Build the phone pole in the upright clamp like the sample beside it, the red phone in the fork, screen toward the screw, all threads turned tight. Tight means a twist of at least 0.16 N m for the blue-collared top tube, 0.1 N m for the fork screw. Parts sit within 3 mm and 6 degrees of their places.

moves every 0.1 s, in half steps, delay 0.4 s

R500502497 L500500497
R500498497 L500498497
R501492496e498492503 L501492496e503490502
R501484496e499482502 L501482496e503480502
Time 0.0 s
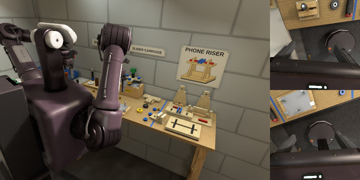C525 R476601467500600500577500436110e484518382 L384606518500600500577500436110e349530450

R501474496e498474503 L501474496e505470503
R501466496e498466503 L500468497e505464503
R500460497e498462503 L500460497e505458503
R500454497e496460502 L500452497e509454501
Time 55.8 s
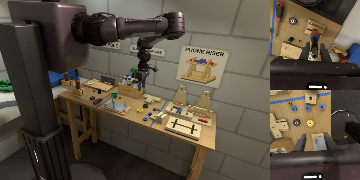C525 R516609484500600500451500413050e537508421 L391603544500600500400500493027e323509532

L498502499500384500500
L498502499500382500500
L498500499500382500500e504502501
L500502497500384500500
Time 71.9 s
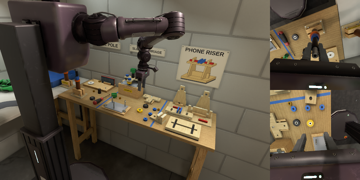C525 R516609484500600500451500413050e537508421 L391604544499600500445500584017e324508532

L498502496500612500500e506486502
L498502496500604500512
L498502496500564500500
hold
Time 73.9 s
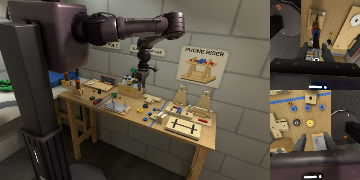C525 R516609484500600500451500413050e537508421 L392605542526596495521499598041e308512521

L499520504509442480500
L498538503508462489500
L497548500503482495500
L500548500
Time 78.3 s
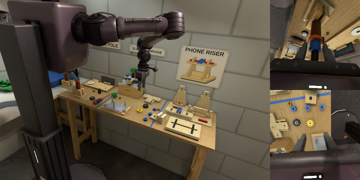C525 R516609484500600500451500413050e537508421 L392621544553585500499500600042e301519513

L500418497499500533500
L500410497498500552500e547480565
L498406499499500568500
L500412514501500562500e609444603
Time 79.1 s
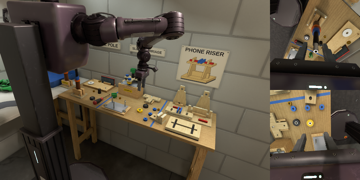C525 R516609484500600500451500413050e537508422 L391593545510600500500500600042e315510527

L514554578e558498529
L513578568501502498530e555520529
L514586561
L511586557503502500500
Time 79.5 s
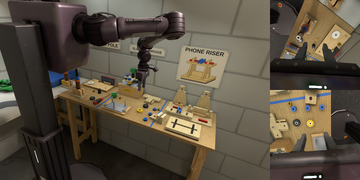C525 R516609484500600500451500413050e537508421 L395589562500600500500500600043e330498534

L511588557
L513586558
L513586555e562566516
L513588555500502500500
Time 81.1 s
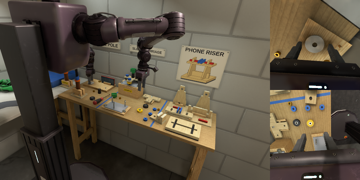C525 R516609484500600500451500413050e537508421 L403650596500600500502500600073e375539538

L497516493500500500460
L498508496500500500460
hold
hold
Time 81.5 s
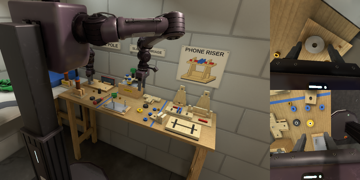C525 R516609484500600500451500413050e537508421 L403652596500600500502500600073e376541538

L498500496501500498460
L498500496501500498490
L498500496500500500490
L498500496500500500490
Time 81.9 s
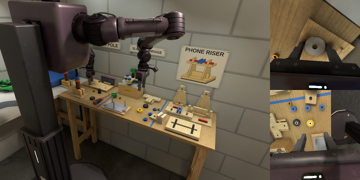C525 R516609484500600500451500413050e537508421 L403653596500600500503500600057e377542537

hold
hold
hold
hold
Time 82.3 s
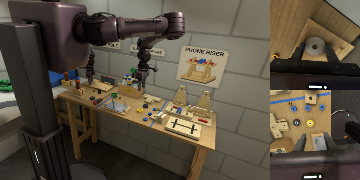C525 R516609484500600500451500413050e537508421 L403653596500600500503500600056e376542537

hold
hold
L496500495
hold
L495498497
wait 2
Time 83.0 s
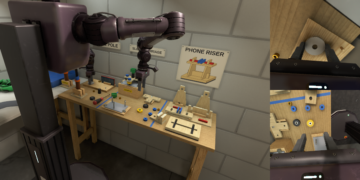C525 R516609484500600500451500413050e537508421 L403653596500600500503500600056e376542537

L498474496
L498444496
L496418495
L493406485
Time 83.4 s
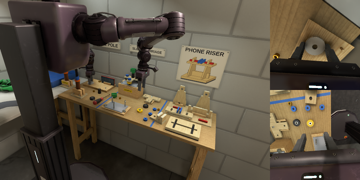C525 R516609484500600500451500413050e537508421 L403653595500600500502500600056e375541538

L487402466
L477412445
L475418434
L475420431
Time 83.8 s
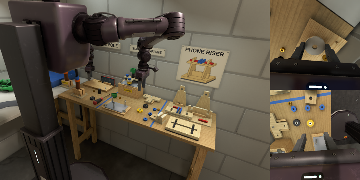C525 R516609484500600500451500413050e537508421 L402636594500600501503499600056e363527542

L474418433
L474420433
L477420432
L475422434
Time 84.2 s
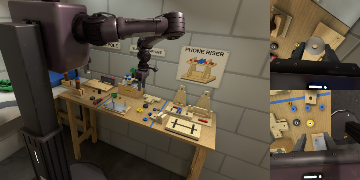C525 R516609484500600500451500413050e537508421 L398619584500600501503499600056e348517542

L474422433e456456472
L473426427497500500500e457450467
L470444418e456466465
L466468413e454490465
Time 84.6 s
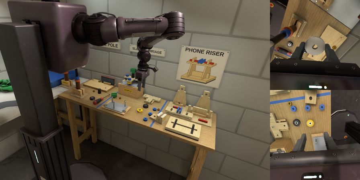C525 R516609484500600500451500413050e537508421 L392599568500600501503499600056e329507535

L472484424e463500472
L479496443
L487502469
hold
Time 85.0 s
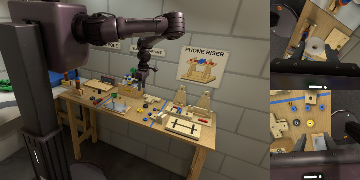C525 R516609484500600500451500413050e537508421 L385586551500600501503499600056e317501527

hold
hold
hold
L498500496
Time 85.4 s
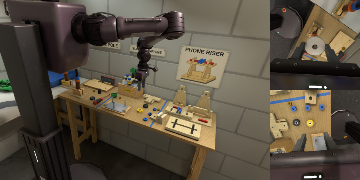C525 R516609484500600500451500413050e537508422 L382585544500600500503500600056e313502524

L507504497
L526514498
L537520499
L536520501
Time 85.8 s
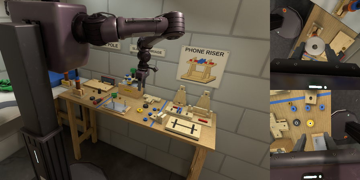C525 R516609484500600500451500413050e537508421 L382585544500600500503500600056e313502524

L526518498
L510516497
L498516496
L495516497
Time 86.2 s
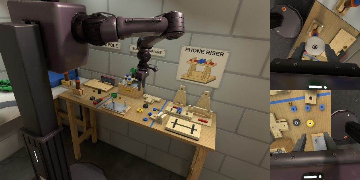C525 R516609484500600500451500413050e537508421 L388588544500600500503500600056e318501528

L498522499
L500532500
L500536497
L500528497
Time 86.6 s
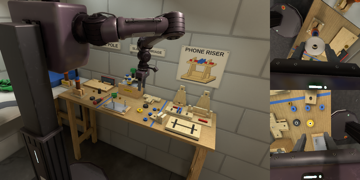C525 R516609484500600500451500413050e537508421 L390591543500600500503500600056e321501530

L497516498
L497506498
hold
hold
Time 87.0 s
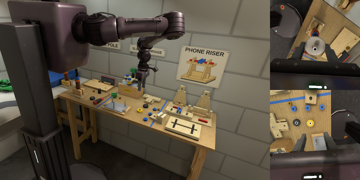C525 R516609484500600500451500413050e537508421 L391598544500600500503500600056e323504531

hold
hold
L500502497
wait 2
L501502498498500499514
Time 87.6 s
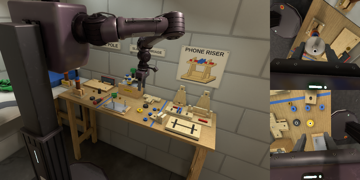C525 R516609484500600500451500413050e537508421 L391599544500600500503500600056e323504531

hold
hold
L498502499
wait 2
L500490497
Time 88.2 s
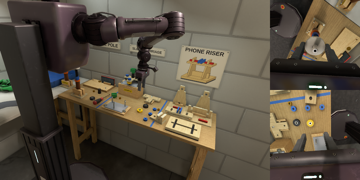C525 R516609484500600500451500413050e537508421 L391599544500600499503501600060e323504531

L500466497
L498450499502490501500
L501450498502474501500e501478496
L504464498500450500497e504480498
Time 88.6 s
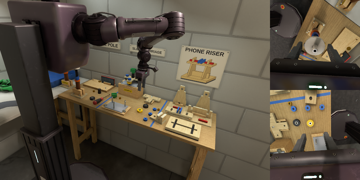C525 R516609484500600500451500413050e537508421 L391599544500600499503501600070e323504531

L506484502500424500500e509478501
L506498502500408500500e514482505
L507502500500404500500
L507502500500404500494
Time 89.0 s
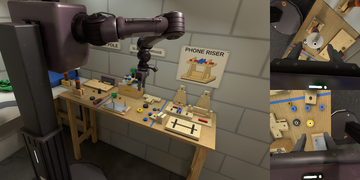C525 R516609484500600500451500413050e537508421 L391588544500600500488500599070e321501530

L507502500500404500500
L507500500500406500500e513498506
L507500500500408500500e509488504
L504500501501422498500e512482501
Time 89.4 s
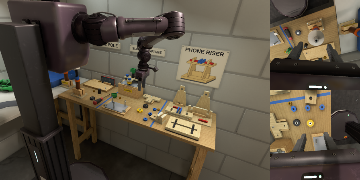C525 R516609484500600500451500413050e537508422 L393587544500600500428500569062e323498530

L504502501500442500500
L503502500500464500500
L500502497500484500500
hold
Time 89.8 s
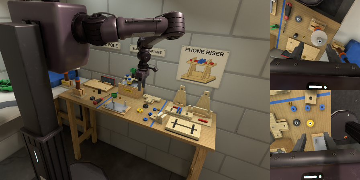C525 R516609484500600500451500413050e537508421 L395587545500600500400500506062e325498532

hold
hold
B500499498
B502494490
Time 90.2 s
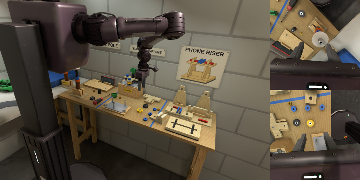C525 R516609484500600500451500413050e537508421 L395587545500600500401500483062e326497532

B503487479
B505480469
B506474459
B508468450
B508463442
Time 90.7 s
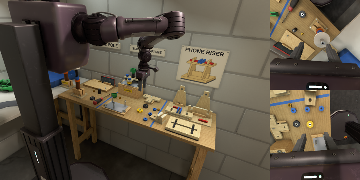C525 R518609482501600500450500414050e538508420 L398587545500600500401500485062e328497533

L500500497 B509459436
B509456430
B509454426
B509452423
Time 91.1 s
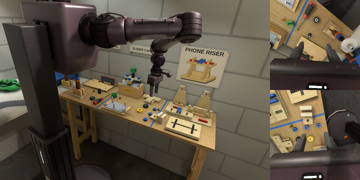C525 R541609459500600500436500423050e550508393 L432587540500600500400500501062e362497540

B510451422
B510451423
B509452425
B509455429
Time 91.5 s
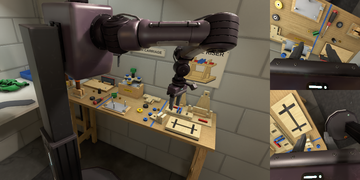C525 R561609427500600500423500437050e557508365 L471587528500600500402500521062e396497541

B509458433
B508462440
B507467448
B506473456
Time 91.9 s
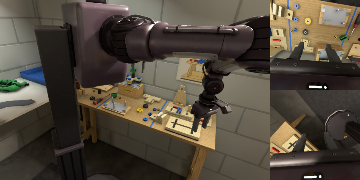C525 R578609383500600500410500457050e559508324 L514587502499600500410499543062e444497533

B505479465
B504485475
B502492487
hold
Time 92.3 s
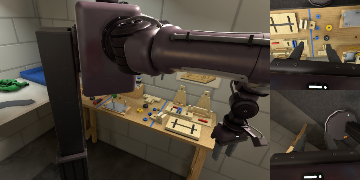C525 R583609345500600500403500475050e552508287 L543587474500600501420499560062e485497516

hold
hold
hold
hold
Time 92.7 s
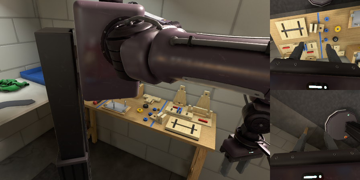C525 R583609336500600500402500479050e549508279 L549587467500600500423499563062e493497511

L501526496
L501554496
L501578496
L502594497500502500500
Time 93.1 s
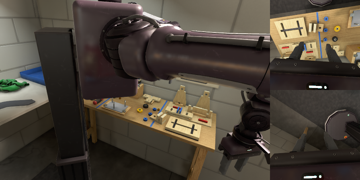C525 R582609337500600500402500479050e549508279 L549587468500600500423500563062e493497511

L501602496
L502602494e533554491
L502602494e532556489
L503600492500502497500
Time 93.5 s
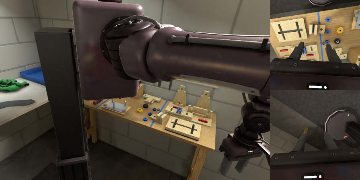C525 R583609336500600500402500479050e549508279 L550603467499600500423499564062e499503510

L505598493e524556487
L502594497e520560485
L500576497
L501554496
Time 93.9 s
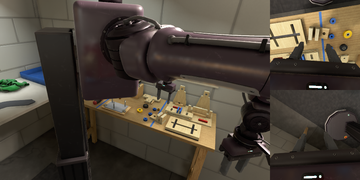C525 R583609336500600500402500479050e549508279 L551623465499600500423499564062e505512508

L500528497
hold
L499500502
hold
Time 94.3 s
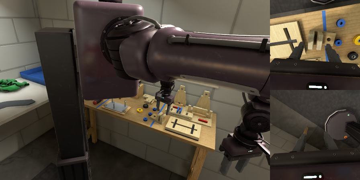C525 R583609336500600500402500479050e549508279 L552641464500600500424500565062e510524505

hold
hold
hold
L499502502
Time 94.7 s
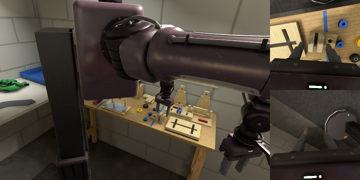C525 R583609336500600500402500479050e549508279 L552643464500600500424500565062e510526504

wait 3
L496512499500502500494
L494524501
L494530501
L497530500
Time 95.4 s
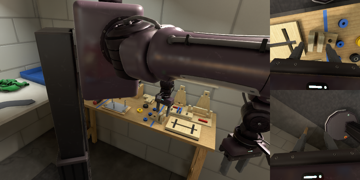C525 R583609336500600500402500479050e549508279 L552643464500600500424500565062e510526504

L498528499
L498524499500500500460
L499516502500500500460
L497508500500500500460
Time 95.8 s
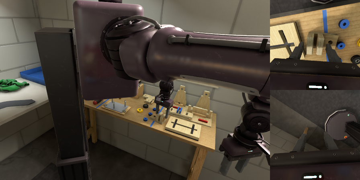C525 R583609336500600500402500479050e549508279 L551648465500600500424500565061e511529503

L497508500500500500490
L497508500500500500490
L497508500500500500490
hold
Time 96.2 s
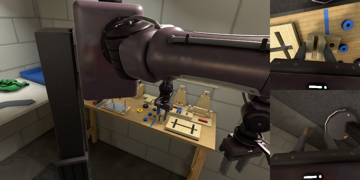C525 R583609336500600500402500479050e549508279 L551651464500600500424500565044e512531502

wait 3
L497484500
L497458500
L499428502e485456519
L496410499500496500500e481446521
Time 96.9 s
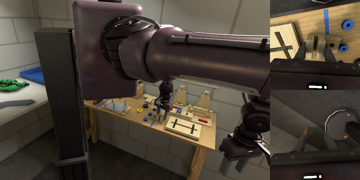C525 R583609336500600500402500479050e549508279 L551651464500600500424500566044e512531502

L490404500500482500500e472450522
L483406500499464502500e464460524
L479406502499448502500e461466521
Re504494505 L476406503500436500500e460466518
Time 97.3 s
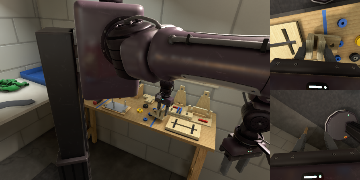C525 R583609336500600500402500479050e549508279 L551637465500600500424500565044e508523506

L472406502500430500500e461466514
L470408501499430502500
L473408500499430502500e463462511
L474408502500430503500e473448503
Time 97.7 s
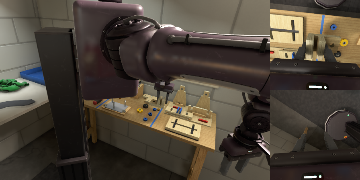C525 R583609336500600500402500479050e549508279 L548618465500600500408500539044e501517510

L474410502500432503500e474438499
L474416502500438500500e468440497
L477432501500450500500e472452495
L483452500499462502500e482466495
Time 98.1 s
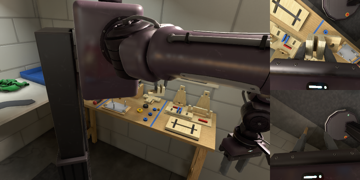C525 R583609336500600500402500479050e549507279 L542597466501600499401500486044e491509514

L492476501499480502500e493480495
L497494500500494500500
hold
hold
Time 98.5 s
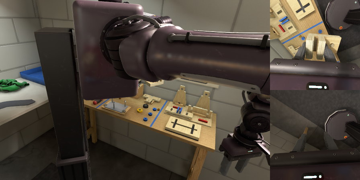C525 R582609336500600500402500479050e550507279 L537579466500600500418500443044e483497514

L498500499
hold
B499502502
B496508506
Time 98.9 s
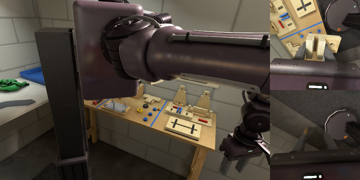C525 R583609336500600500402500479050e550507279 L537578466500600500419500441044e482496513

B492516512
B488525518
B485533524
B481540530
B477546534
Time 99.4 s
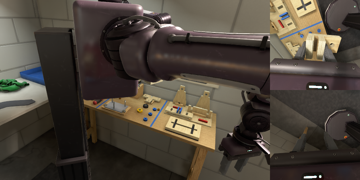C525 R582610339500600500402500478050e549507284 L535578468500600500420500440044e478496517

B475550538
B473554541
B471557544
B469559545
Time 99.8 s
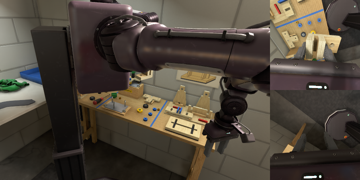C525 R574609362500600500405500470050e545507306 L516578487500600500425500434044e452496531

B469560546
B469560546
B470558544
B472555542
